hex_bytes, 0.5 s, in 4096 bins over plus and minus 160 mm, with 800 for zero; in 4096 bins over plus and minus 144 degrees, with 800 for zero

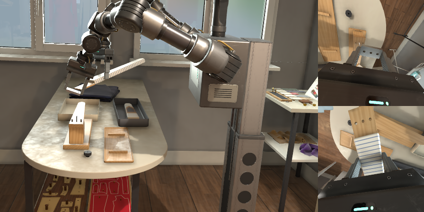R -237 312 1662, 2 99 -13, -64 11 76, 61. L -326 342 1495, -33 94 8, -94 -32 -14, 57. Base. Camera 614, 1 25 97, 100 -6 0

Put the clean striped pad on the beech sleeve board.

8EE96BB6284184F63B8C3800800800800800800932800800800
